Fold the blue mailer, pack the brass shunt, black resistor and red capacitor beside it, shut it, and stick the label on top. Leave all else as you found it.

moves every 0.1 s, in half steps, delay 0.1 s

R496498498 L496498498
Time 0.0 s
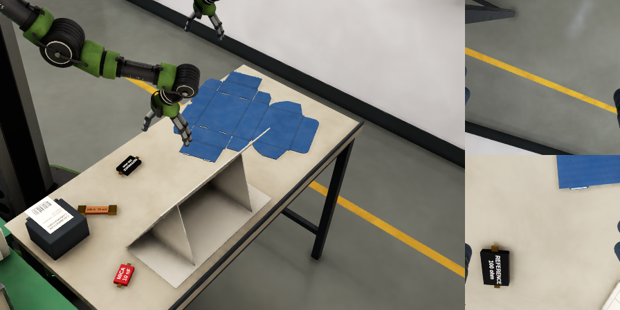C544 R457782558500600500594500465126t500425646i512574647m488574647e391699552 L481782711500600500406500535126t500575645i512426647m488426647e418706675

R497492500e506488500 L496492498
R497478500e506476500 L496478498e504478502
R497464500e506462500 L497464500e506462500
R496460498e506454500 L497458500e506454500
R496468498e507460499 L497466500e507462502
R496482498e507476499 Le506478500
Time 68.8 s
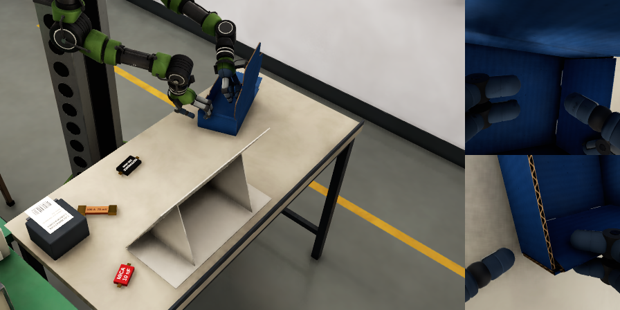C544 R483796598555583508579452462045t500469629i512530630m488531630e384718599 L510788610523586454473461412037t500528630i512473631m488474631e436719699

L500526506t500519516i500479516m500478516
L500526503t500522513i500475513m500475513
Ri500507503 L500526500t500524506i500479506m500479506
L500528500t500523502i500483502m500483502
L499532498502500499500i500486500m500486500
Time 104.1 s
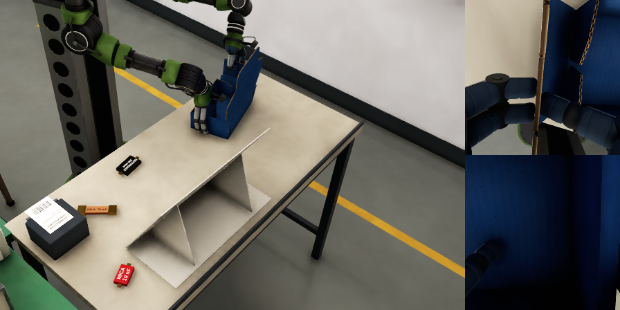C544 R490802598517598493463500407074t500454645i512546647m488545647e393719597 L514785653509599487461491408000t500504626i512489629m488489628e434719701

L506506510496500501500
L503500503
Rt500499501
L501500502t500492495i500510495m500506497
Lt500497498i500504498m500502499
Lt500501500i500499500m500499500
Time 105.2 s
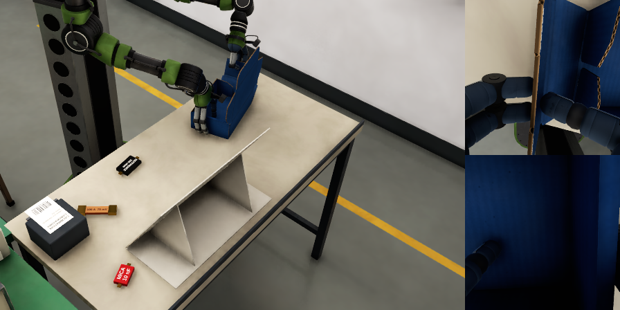C544 R490802598517598494463501407075t500453645i512546647m488545646e393719597 L515786655509598485461489408007t500509627i512485630m488485629e435719700

Lt500528512i500476513m500475515
Rt500500501 Lt500524517i500476516m500478515
Li500485512m500489510
Lt500508507m500495504
Lt500504502i500500501
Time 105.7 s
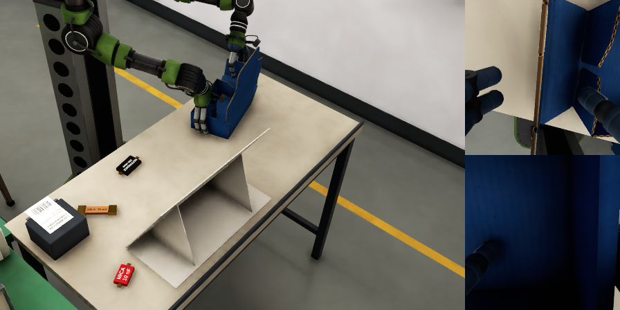C544 R490802598517598494463501407075t500453646i512546647m488546646e393719597 L515786655509598485461489408071t500543644i512454646m488456645e435719700

Lt500503501
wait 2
L500502500
L488502505497512497500
L472502511495524491500
L458504518494534487500
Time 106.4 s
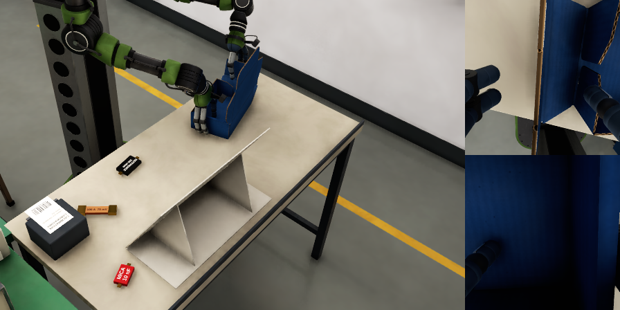C544 R490802598517598494463501407075t500453646i512546647m488546646e393719597 L513786655510598483455489411075t500547645i512454646m488455646e433719701

L449510523493538485500
L449516523491540487500
L453520522491540487500
L466522516491538487500
L478526511493538485500
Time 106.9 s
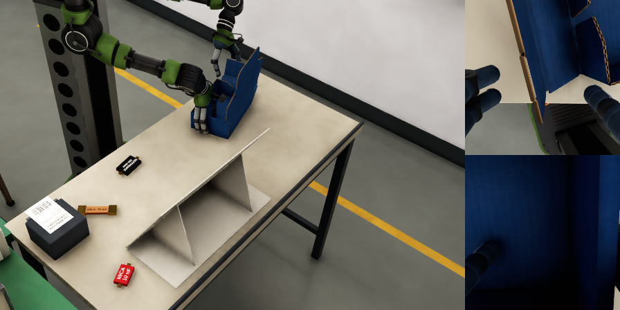C544 R490802598517598494463501407075t500453646i512546647m488546646e393719597 L503789660515595473430490429075t500547645i512454646m488455646e424718702

L491528508493538485500
L498530504493538485500
L503528503491538487500
L505526503491538487500
L508522503493540485500
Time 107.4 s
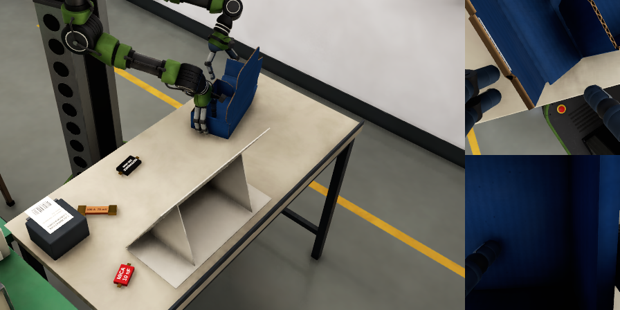C544 R490802598517598494463501407075t500453646i512546647m488546646e393719597 L502795661516591462412495453075t500547645i512454646m488455646e427719701

L511520501493540485500
Rt500501501 L514516498493538485500
L514514498493538485500
L517510498493538485500
Rt500501500 L517508496493538485500
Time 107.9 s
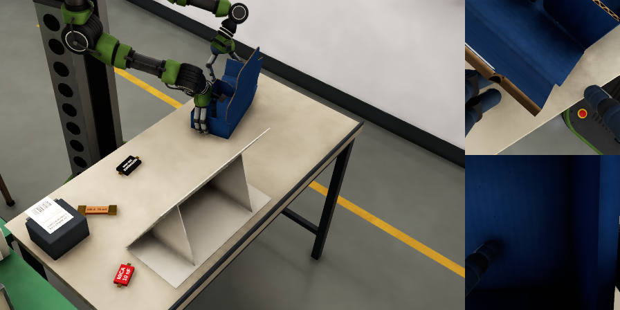C544 R490802598517598494463501407075t500453646i512546647m488546646e393719597 L504798661513587452402505481075t500547645i512454646m488455646e434719700

L519504491491538487500
Rm500495502 L516504488491538487500
L510498481490528485500
L496494474486514483500
Rt500500501 L487490469480504483500
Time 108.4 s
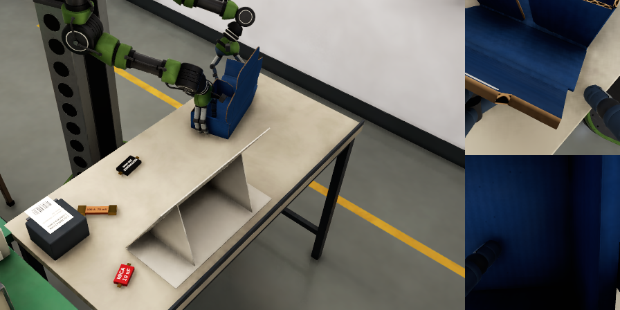C544 R490802598516598493463500407075t500454645i512546647m488546647e393719597 L507798658510581442401516504075t500547645i512454646m488455646e439719700

L481488466474502482500
L479486463476498484500
L479484460481496487500
Rm500495501 L480484459489496491500
L482486460
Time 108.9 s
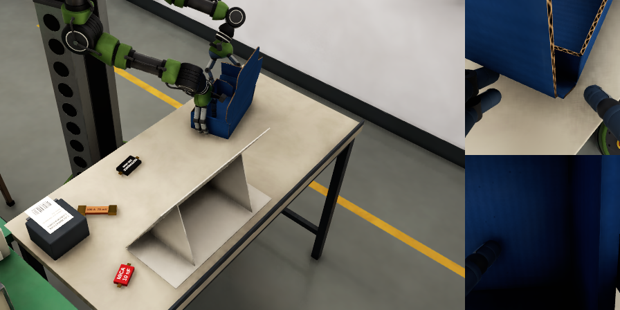C544 R490802598517598493463500407075t500453645i512546647m488546647e393719597 L503795649520570431404527500075t500547645i512454646m488455646e430719701

L488490471
Rt500500502
hold
hold
Rt500500501
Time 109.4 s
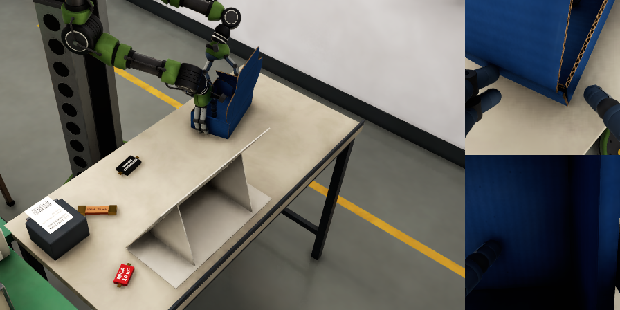C544 R490802598517598494463501407075t500454646i512546647m488546647e393719597 L501794646520569431404528499075t500547645i512454646m488455646e428719702

Li500502501
hold
L502502499
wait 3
Rt500499500m500494501 L493492501496500501500t500493493i500507493m500508491
L484482503493502501500t500488486i500511487m500512485
L483476499490504498500t500487486i500513485m500512486
L489476491490504495500t500496498i500502500m500501500
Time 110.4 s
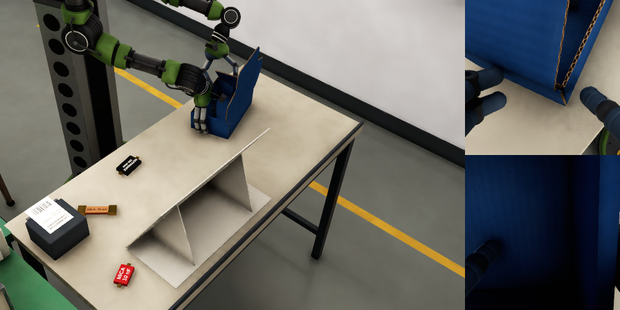C544 R490802598517598494463500407075t500453645i512546647m488545647e393719597 L499792646520567429404527499056t500537636i512463638m488466635e426719702

L494486481493504495500t500491497i500507498m500505498
Rt500500501 L499494474498504494500t500484493i500513496m500512495
Rm500495501 L500508476511502491500t500479488i500518491m500517491
L500518482521500487500t500505499i500499496m500497499
L500526487531498490500t500513503i500495498
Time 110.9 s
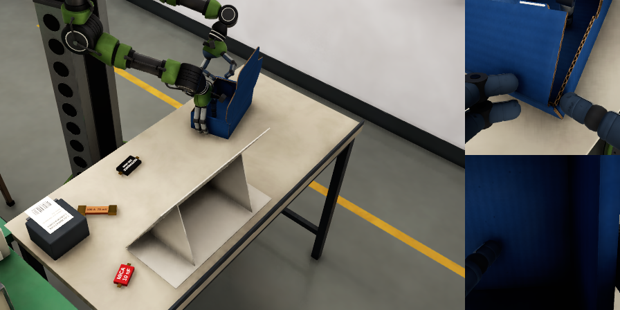C544 R490802598517598494463500407075t500453645i512546647m488546647e393719597 L499790642522566428405533501024t500518626i512475631m488480628e424718703

L499528493536500493500t500516504i500493500
L503532497540504494500t500506501i500494502m500494502
L504536499540508492500t500501500i500495503m500496501
L506538500538510489500i500495504m500497501
L504536502532510485500i500496504
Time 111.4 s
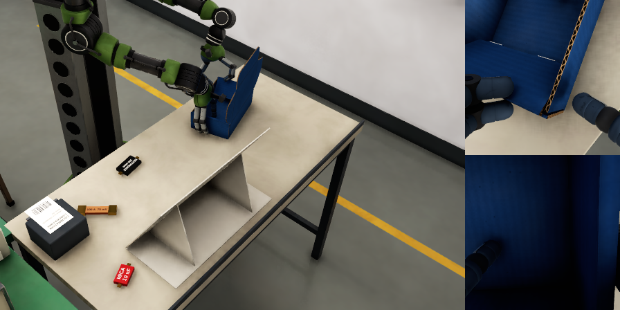C544 R490802598517598494463501407075t500453646i512546647m488545646e393719597 L498795642527580447409539513047t500533630i512469628m488468630e426718705

Rt500501500 L504530502525512483500m500500502
Rt500501500 L504526502518512484500i500499504m500502502
L506518500511510491500i500501504m500504502
L504512499t500499500i500502504m500505502
Li500504503m500507501
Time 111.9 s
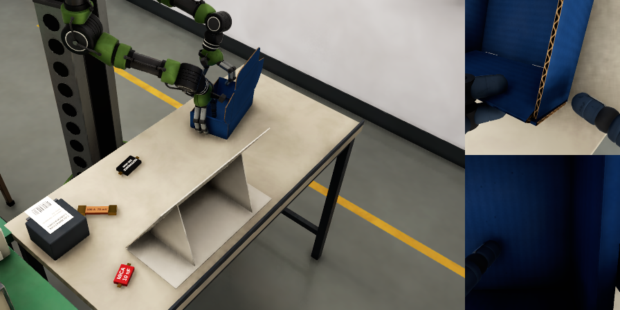C544 R490802598517598493463500407075t500453645i512546647m488546646e393719597 L500797642535583456416548526051t500532630i512465631m488464631e426718706

Lm500507501
L500510500i500505502m500508501
Li500505501m500507500
Rt500500501i500500499 Lm500507500
Li500504500m500507499
